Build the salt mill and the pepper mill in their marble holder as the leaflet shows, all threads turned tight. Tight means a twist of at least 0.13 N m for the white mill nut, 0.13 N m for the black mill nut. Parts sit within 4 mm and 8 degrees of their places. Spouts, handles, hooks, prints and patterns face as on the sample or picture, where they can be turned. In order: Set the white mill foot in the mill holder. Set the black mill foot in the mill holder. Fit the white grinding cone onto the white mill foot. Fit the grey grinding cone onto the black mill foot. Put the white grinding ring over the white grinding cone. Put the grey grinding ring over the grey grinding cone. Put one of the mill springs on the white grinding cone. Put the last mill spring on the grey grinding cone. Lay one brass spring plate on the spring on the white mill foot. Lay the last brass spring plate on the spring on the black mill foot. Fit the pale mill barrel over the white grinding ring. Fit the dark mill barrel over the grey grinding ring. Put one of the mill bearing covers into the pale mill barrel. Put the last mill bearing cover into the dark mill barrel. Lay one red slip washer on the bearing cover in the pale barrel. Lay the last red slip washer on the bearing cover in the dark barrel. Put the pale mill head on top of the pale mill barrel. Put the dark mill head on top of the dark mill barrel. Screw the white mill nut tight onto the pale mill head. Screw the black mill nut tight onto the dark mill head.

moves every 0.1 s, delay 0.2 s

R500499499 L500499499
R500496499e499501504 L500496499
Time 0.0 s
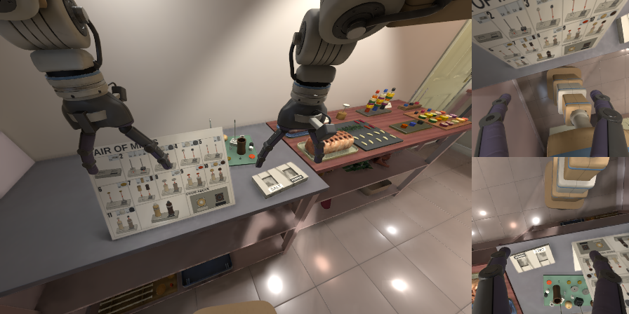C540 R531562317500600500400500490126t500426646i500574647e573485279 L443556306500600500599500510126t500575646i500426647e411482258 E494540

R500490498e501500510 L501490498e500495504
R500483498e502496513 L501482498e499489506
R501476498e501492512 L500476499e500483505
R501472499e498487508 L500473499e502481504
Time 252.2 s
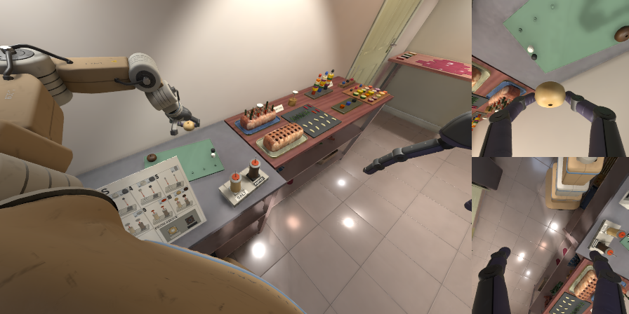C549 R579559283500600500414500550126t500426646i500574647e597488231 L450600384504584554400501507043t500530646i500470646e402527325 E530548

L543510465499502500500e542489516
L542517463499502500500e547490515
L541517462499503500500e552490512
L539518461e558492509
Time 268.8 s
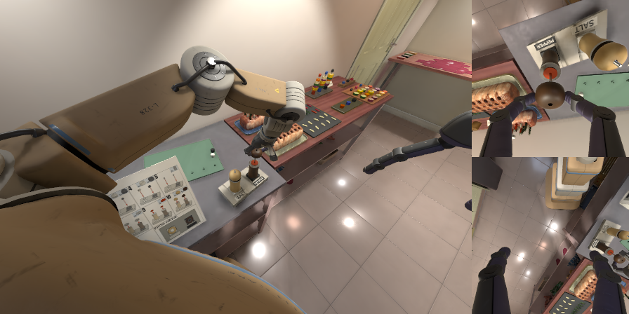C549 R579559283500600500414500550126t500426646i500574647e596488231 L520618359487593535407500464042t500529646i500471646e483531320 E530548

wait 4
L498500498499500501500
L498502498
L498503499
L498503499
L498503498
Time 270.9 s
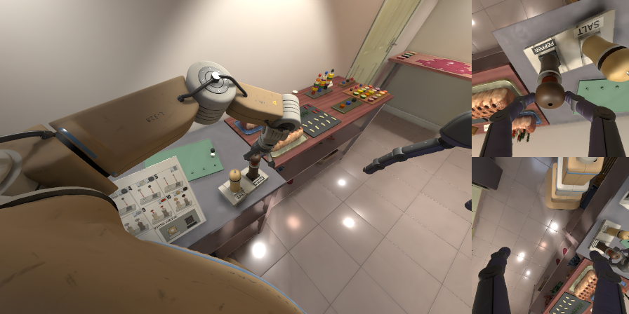C549 R579559283500600500414500550126t500426646i500574647e596488231 L519628359487593535407500464042t500529646i500471646e484538319 E530548

L498502498
hold
hold
Lt500492498i500513497
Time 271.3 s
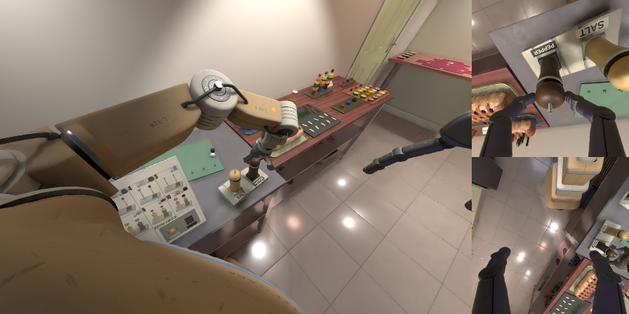C549 R579559283500600500414500550126t500426646i500574647e596488231 L519630359487593535407500464042t500529646i500471646e484540319 E530548

Lt500497499i500504499
L498498499t500501500i500499500
L498497499500500501500t500503500i500497500
L498491499t500505500i500495500
L497485499t500506500i500495500
L491477500499500499500t500504500
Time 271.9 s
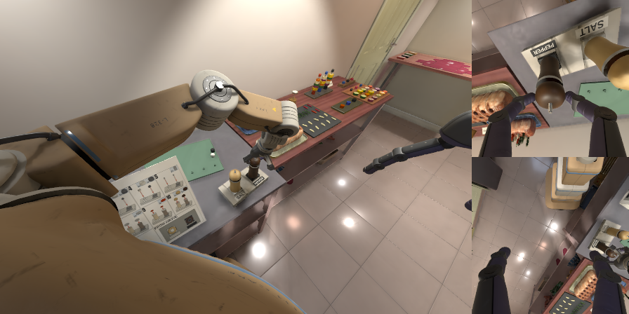C549 R579559283500600500414500550126t500426646i500574647e596488231 L519630359486593535407500464047t500532646i500468646e485540319 E530548

L481473501498500499500t500499500i500502500
L465473505496501499500t500494500i500508499e464473521
L452478508495501499500t500496500i500504500
L445484509495501498500t500500501i500501500
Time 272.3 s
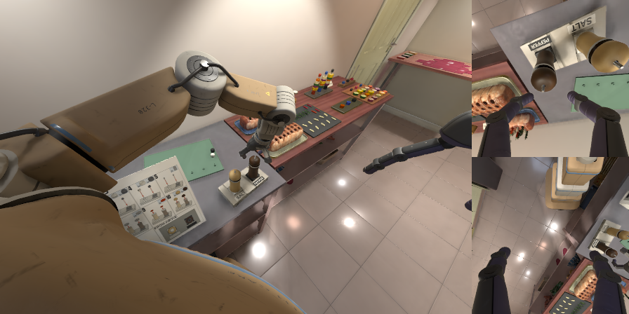C549 R579559283500600500414500550126t500426646i500574647e596488231 L512619361488594533406500465050t500534646i500467646e474529325 E530548

L444490510494501498500t500496500i500505500
L443494510494501498500i500504500
L444498509494500499500t500499500i500501500e449497507
L443498509494500499500t500495499i500507499e450495502
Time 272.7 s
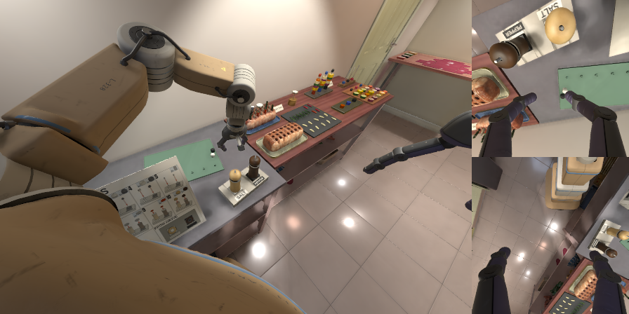C549 R579559283500600500414500550126t500426646i500574647e596488231 L489615365491596526406500467041t500530646i500472646e449524333 E530548

L444498508494501498500t500499500i500500501
L443498506494501498500t500495499i500506499
L443498504494501499500t500500501i500498501
L443498502494501499500
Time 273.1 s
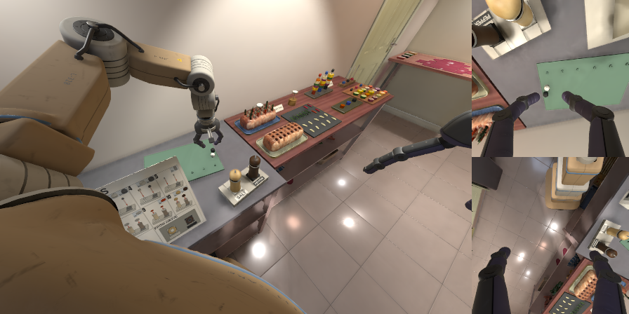C549 R579558283500600500414500550126t500426646i500574647e596488231 L465614369495598517405501468036t500527646i500475646e426523333 E530548

L445498501495501499500
L445498500495501499500
L445497499495501499500
L445498498495501499500e475502487
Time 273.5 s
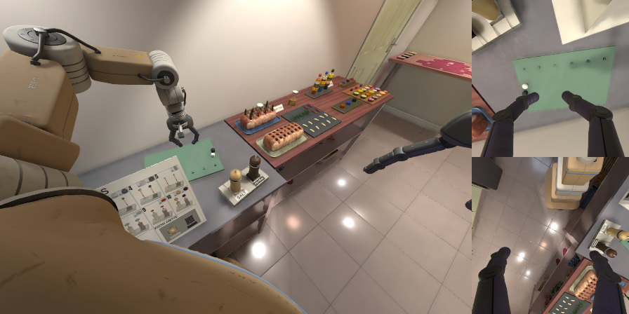C549 R579558283500600500414500550126t500426646i500574647e597488231 L440615370497600509405500470037t500527646i500474647e408525328 E530548

L446499498495501499500e482503490
L454500498496500499500e488503493
L463501498497500500500e493505496
L476501498e497507499
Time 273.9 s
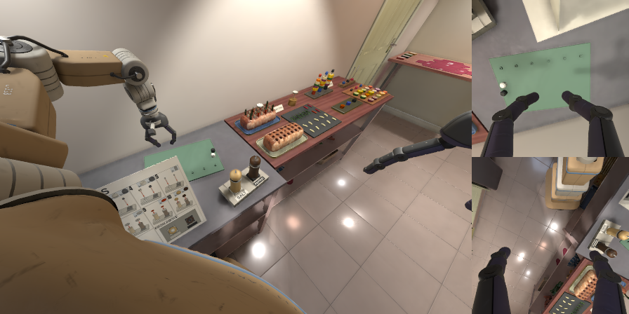C549 R579559283500600500414500550126t500426646i500574647e597488231 L418615370500600501404501471037t500527646i500473647e398527322 E530548

L486502498499501501500
L494501498
hold
hold
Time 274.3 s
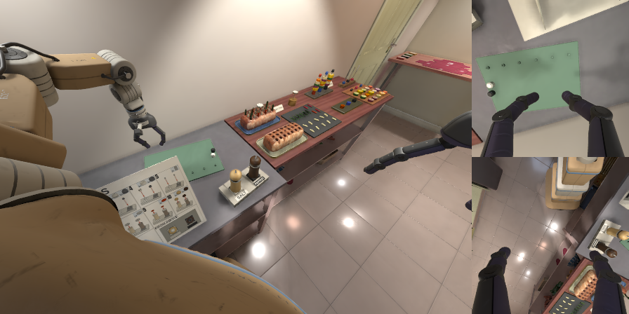C549 R579559283500600500414500550126t500426646i500574647e597488231 L410616370500600499404500471037t500527646i500473647e396529321 E530548

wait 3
L502497498
L503497497
hold
hold
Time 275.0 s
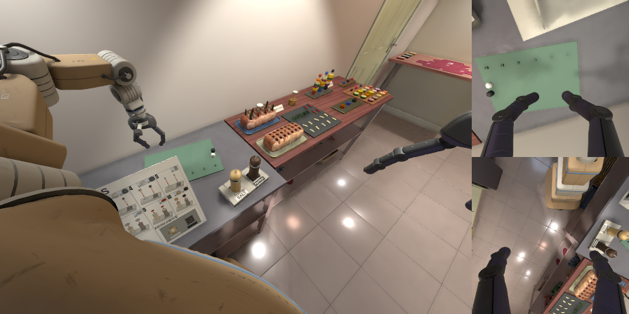C549 R579559283500600500414500550126t500426646i500574647e597488231 L411616370500600499404500471037t500527646i500473647e396528321 E530548

hold
B502499494
B507498481
L502498499 B512497464
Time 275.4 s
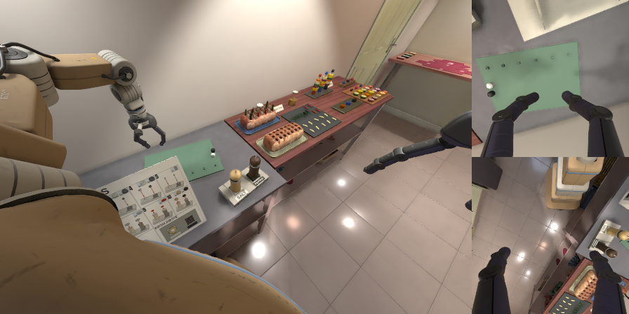C549 R579559283500600500414500550126t500426646i500574647e597488231 L411616370500600500404500471037t500527646i500473647e397529321 E530548

B517495449
B520493440
B521493438
B519494444
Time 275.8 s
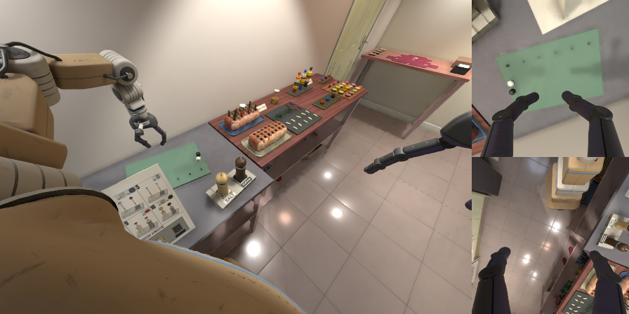C549 R580559283500600500414500550126t500426646i500574647e598488231 L412616370500600499404500471037t500527646i500473647e397528322 E530548

B516496455
B510497470
hold
hold
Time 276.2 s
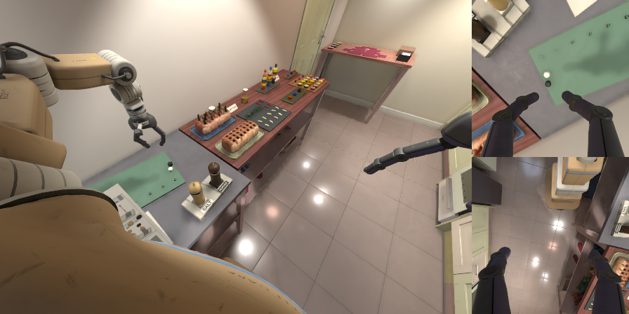C549 R579559282500600500414500550126t500426646i500574647e596488230 L410616369499600499404499471037t500527646i500473647e395528320 E530548

hold
hold
hold
hold
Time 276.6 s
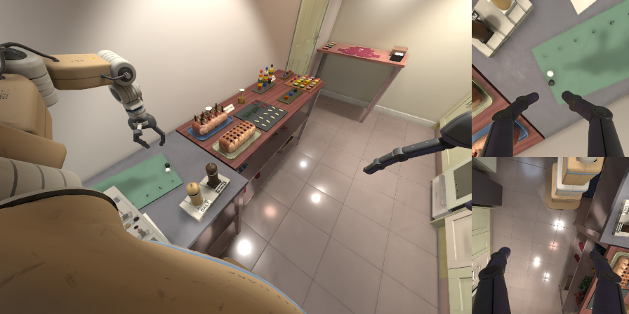C549 R579558283500600500414500550126t500426646i500574647e597488231 L411616370500600500404500471037t500527646i500473647e397529322 E530548

hold
hold
hold
hold
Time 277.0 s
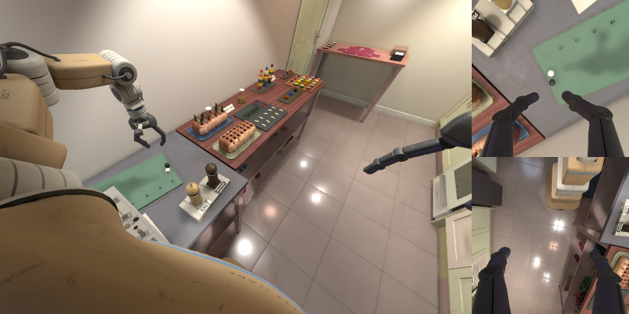C549 R579559283500600500414500550126t500426646i500574647e597488231 L411616370500600499404500471037t500527646i500473647e396529321 E530548

L501504498
L500511498
L500518498
L500526498
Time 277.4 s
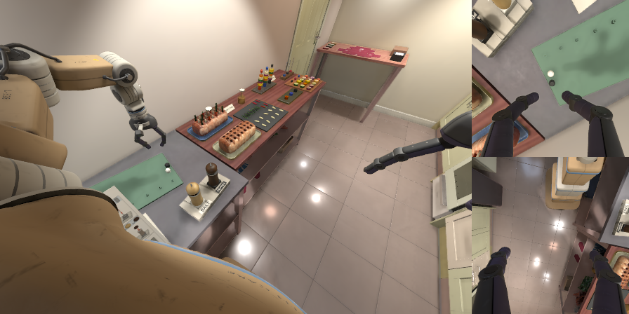C549 R579559283500600500414500550126t500426646i500574647e597488231 L411618370500600499404500471037t500527646i500473647e396529322 E530548

L499534498e506522506
L499540498
L499544498501499500500
L500542499
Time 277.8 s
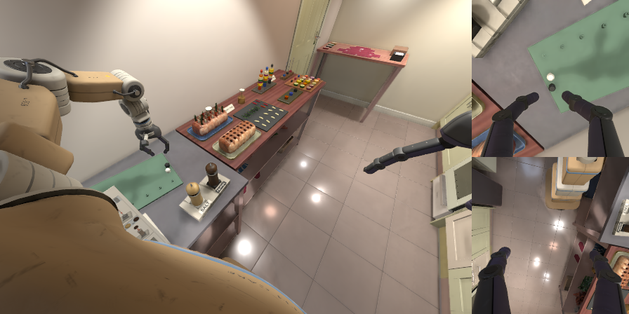C549 R579559283500600500414500550126t500426646i500574647e597488231 L410634369499600499404499471037t500527646i500473647e399537324 E530548

L499537498
L499528498
L500518498
L501510498
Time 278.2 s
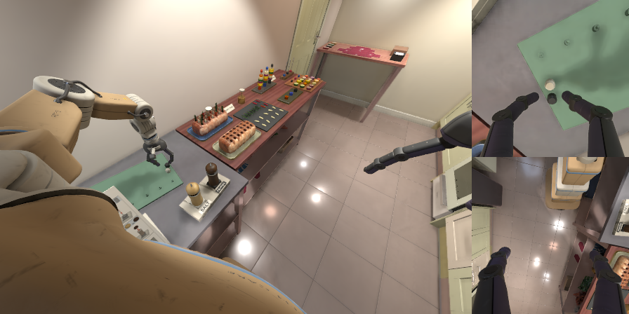C549 R579559283500600500414500550126t500426646i500574647e597488231 L410650370499600499404499471037t500527646i500473647e404546326 E530548

L500503498
hold
L500498498
hold
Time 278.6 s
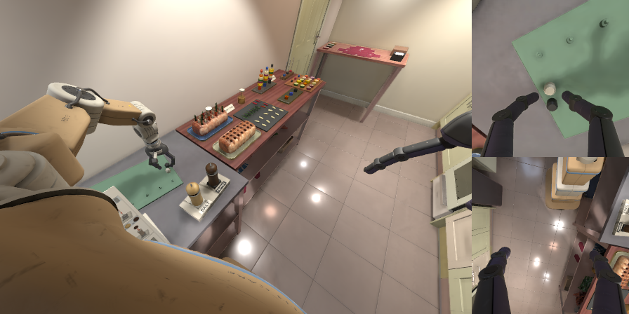C549 R579559283500600500414500550126t500426646i500574647e597488231 L410654370500600500404500471037t500527646i500473647e405548326 E530548

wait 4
L501501499
L501505500501500499500
L501509499
L501512499
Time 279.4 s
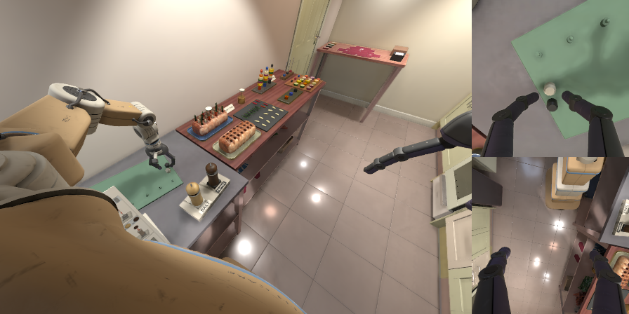C549 R579559283500600500414500550126t500426646i500574647e597488231 L410655370500600500404500471037t500527646i500473647e405548326 E530548

L501510498
L501505498t500494500i500506500
L500502498
L500501498t500494500i500506500
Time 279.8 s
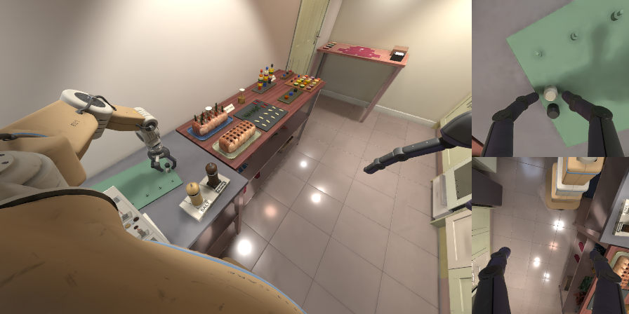C549 R579559283500600500414500550126t500426646i500574647e597488231 L410660370500600500404501471035t500526647i500474647e408553327 E530548

Lt500494500i500506500
L501499499t500494500i500506500
L500499499t500497500i500503500
L500499498t500493497i500511496
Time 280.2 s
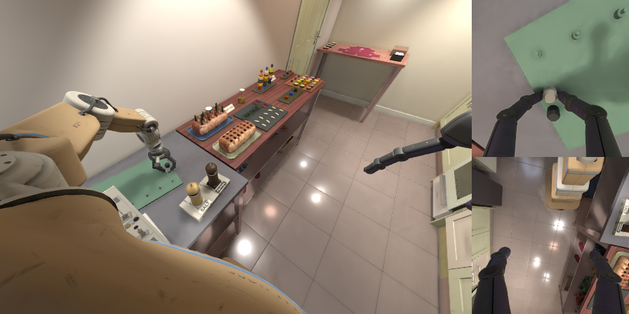C549 R579559283500600500414500550126t500426646i500574647e597488231 L410661370500600501404501471022t500519647i500480647e408553327 E530548

Lt500487494i500521491
Lt500482491i500528486
hold
Lt500482492i500528487
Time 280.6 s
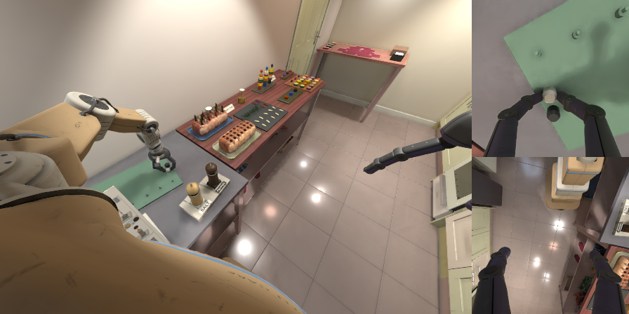C549 R579559283500600500414500550126t500426646i500574647e597488231 L410661370500600501404501471018t500517646i500482646e408554327 E530548

L501497498
L500491498
L501484497500499501500
L508477492500497501500
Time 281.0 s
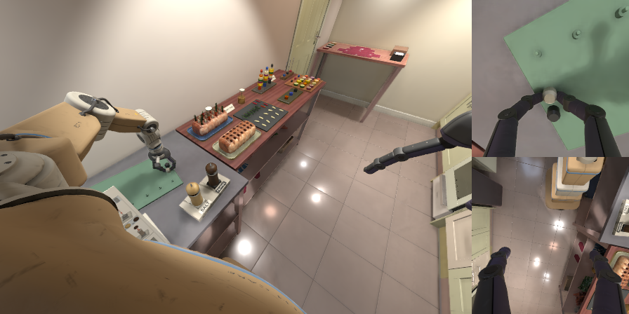C549 R579559283500600500414500550126t500426646i500574647e597488231 L410661370500600501404501471017t500516645i500482646e408554327 E530548

L516473486499494500500
L525470479499491500500
L532467472500488500500e486479495
L535466469500485500500e488483494
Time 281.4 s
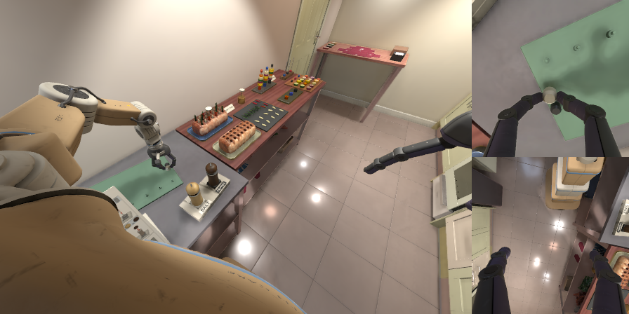C549 R579559283500600500414500550126t500426646i500574647e597488231 L416650365500600500407500463017t500516645i500482646e401545324 E530548

L535468468499484500500e494489497
L535469468499484500500
L535470467499484499500
L535470465499483499500
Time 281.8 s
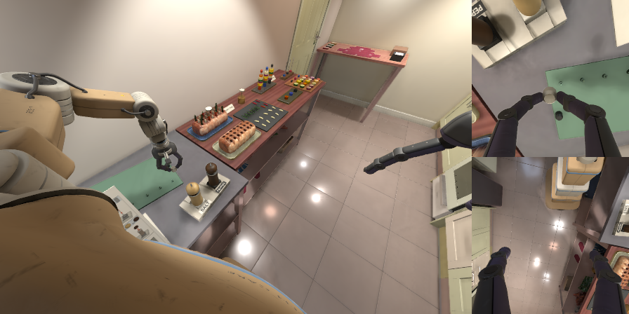C549 R579559283500600500414500550126t500426646i500574647e597488231 L429638354499600501416500445017t500516645i500482646e396540322 E530548

L535470463499483500500
L535471462499484500500e516485510
L534473463499486500500e522479513
L528478466498488500500e522479512
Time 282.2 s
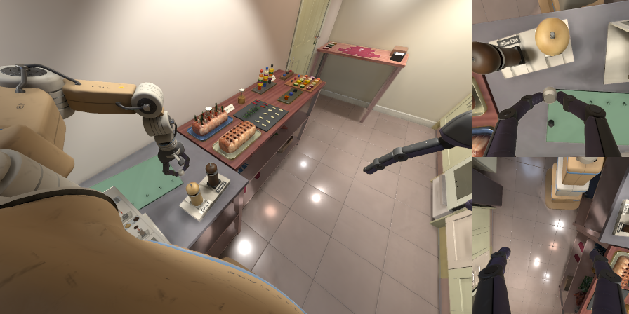C549 R579559283500600500414500550126t500426646i500574647e597488231 L446624338500600501434501425017t500516645i500482646e399535324 E530548

L522484472498491500500e520483510
L516491480499494500500e518487508
L510496488499496500500e513492505
L505498493e507495502
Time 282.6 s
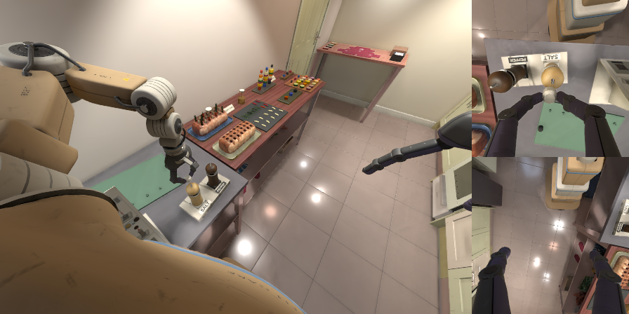C549 R579559283500600500414500550126t500426646i500574647e596488231 L455618327499600501444500417017t500516645i500482646e407528328 E530548

Le501499501
hold
hold
L501499498
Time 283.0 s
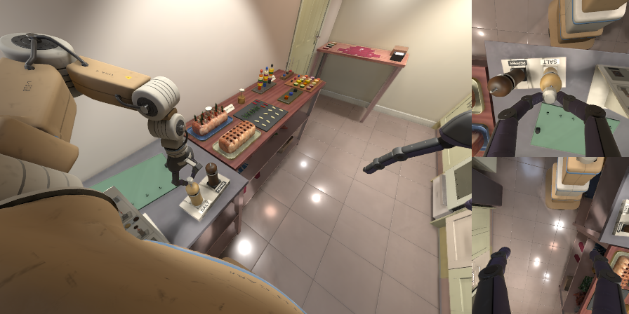C549 R579559283500600500414500550126t500426646i500574647e596488231 L456618325500600500446500416017t500516645i500482646e408527328 E530548

hold
hold
hold
hold
hold
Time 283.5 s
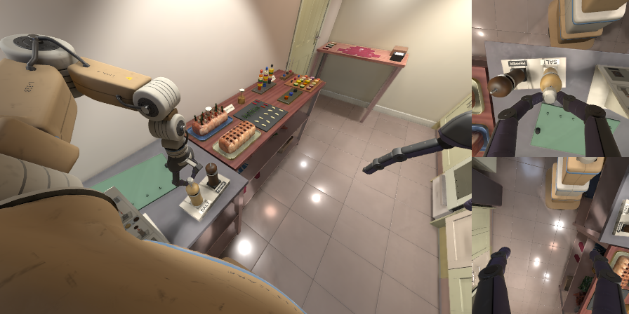C549 R579559283500600500414500550126t500426646i500574647e596488231 L456618325500600499446499416017t500516645i500482646e409527328 E530548

L500499498
L500500497
L500502497501500499500
L500503497
L500503498
L500503499
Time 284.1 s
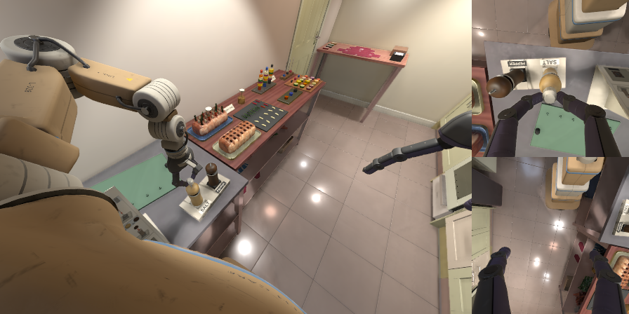C549 R579559283500600500414500550126t500426646i500574647e596488231 L456619325501600500446500416017t500516645i500482646e408528328 E530548

L500503499
L500503498
L501503498
L501503498
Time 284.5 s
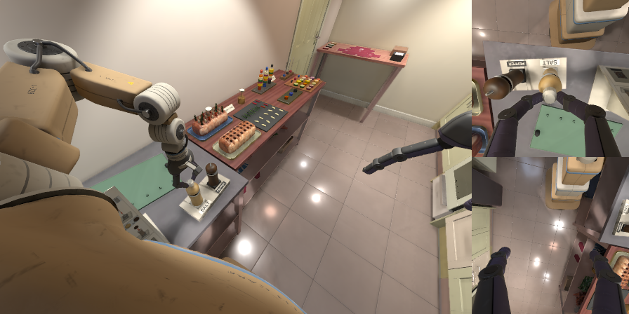C549 R579559283500600500414500550126t500426646i500574647e596488231 L456621325501600500446500416017t500516645i500482646e408529329 E530548

L500503498
L500503499
hold
L501500498
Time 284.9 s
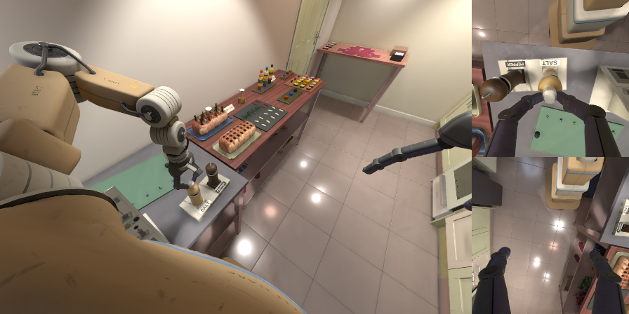C549 R579559283500600500414500550126t500426646i500574647e596488231 L456623325501600500446500416017t500516645i500482646e409530329 E530548

hold
L500499498
hold
L500499498500512500500
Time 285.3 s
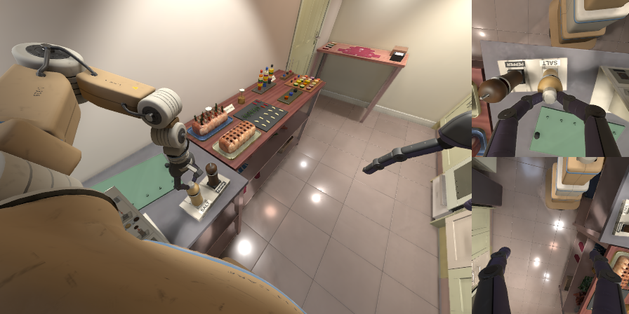C549 R579559283500600500414500550126t500426646i500574647e596488231 L456623325501600500446501416017t500516645i500482646e409530329 E530548

L500499498500534500500
L500499498500549501500e504499501
L501499498500554501500
L501499498500555500500e503498501
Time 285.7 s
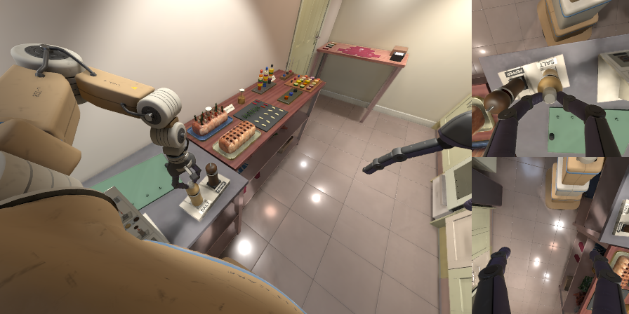C549 R579559283500600500414500550126t500426646i500574647e596488231 L456623325500600500416500445017t500516645i500482646e409530329 E530548

L500499499500556500500
L500500499501555500500
L500499498501555500500
L500499497500555501500e503496502
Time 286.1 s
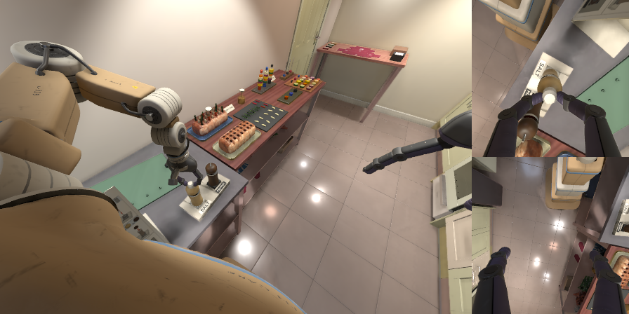C549 R579559283500600500414500550126t500426646i500574647e596488231 L456623325501600500403501524017t500516645i500482646e409530329 E530548

L500500498500555501500
L501500499500554500500
L500499498500554500500
L500499498501556500500e502498500
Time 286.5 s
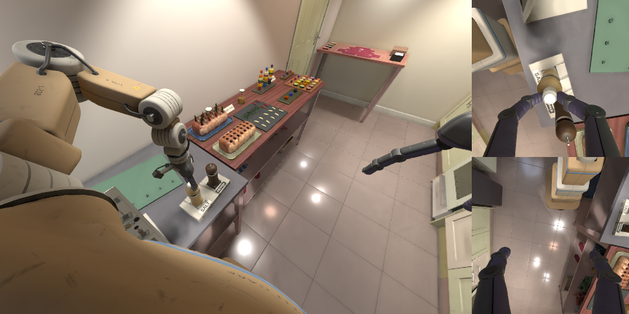C549 R579559283500600500414500550126t500426646i500574647e596488231 L456624325500600500450500587017t500516645i500483646e409529329 E530548

L500500498501556500500
L500499498500555500500
L499499498500554501500
L499500499501555501500e504497502
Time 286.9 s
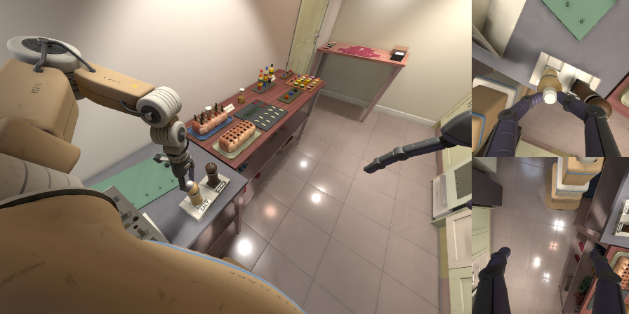C549 R579558283500600500414500550126t500426646i500574647e596487231 L456623325501600500530500596017t500516645i500483646e409528329 E530548

L500500499501555500500
L500500498500555500500
L500499498500554500500
L500499499500554500500e502497501
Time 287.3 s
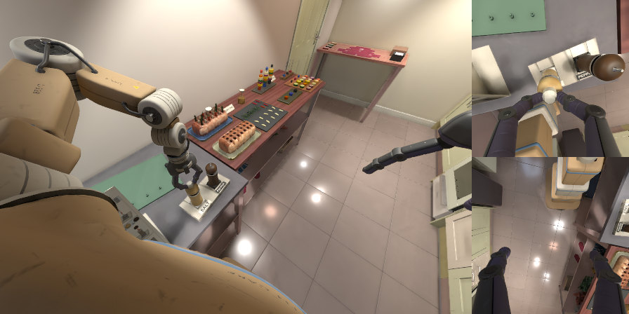C549 R579559283500600500414500550126t500426646i500574647e596488231 L456624325500600500585500552017t500516645i500483646e410528329 E530548

L500500499501554500500
L500500498501555500500
L500499498500554500500
L500499499500555500500
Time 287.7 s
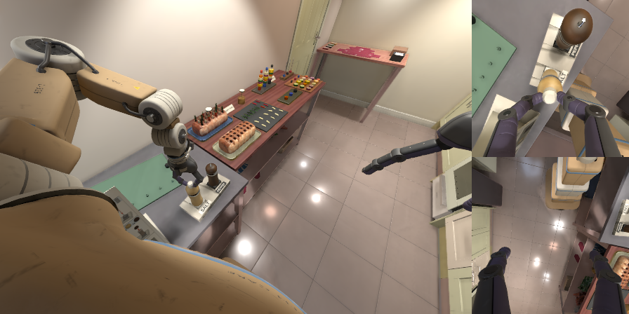C549 R579559283500600500414500550126t500426646i500574647e597488231 L456624325500600500594500465017t500516645i500483646e410528329 E530548

L500500499500555500500e503497500
L500500498500556500500t500491497i500514495
L500499499501554500500t500501500i500500501
L500499499500543500500t500502500i500498500
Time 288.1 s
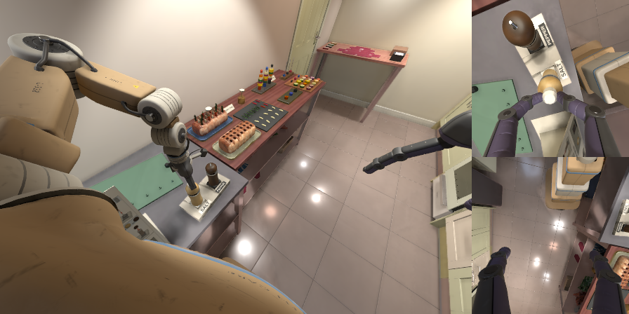C549 R579558283500600500414500550126t500426646i500574647e596487231 L456623325500600500548500412017t500516645i500483646e410526329 E530548

L500500499500522500500t500504500i500496500
Lt500503500i500496500
Lt500503500i500497500
Lt500502500
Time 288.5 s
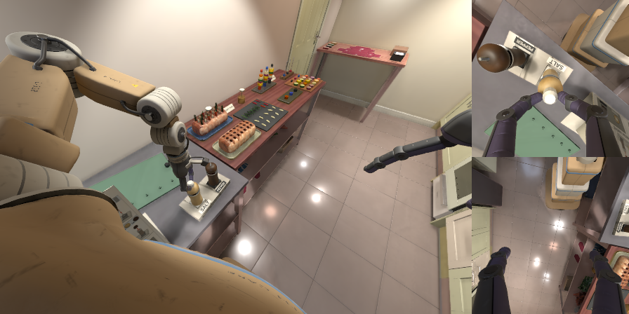C549 R579558283500600500414500550126t500426646i500574647e596487231 L456623325501600500500500400024t500520646i500480646e410526329 E530548

L501497498500487501500t500502500i500499500
L502496498500465501500i500499500e505497502
L502496498501450500500e504497502
L501497498501445500500t500501500e502500501
